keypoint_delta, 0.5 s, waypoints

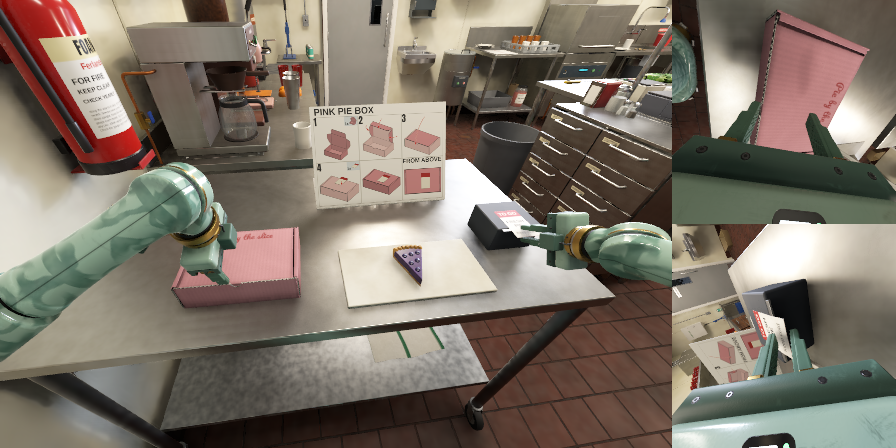R 458 430 474, -11 56 82, 7 83 -56, 19. L -218 393 353, -5 95 32, -11 -33 94, 65. Base. Head -5 40. Camera 1408, 0 64 76, 100 0 0

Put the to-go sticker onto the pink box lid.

R499492504502516490499486510 L495500502506511469492488534 B500500500
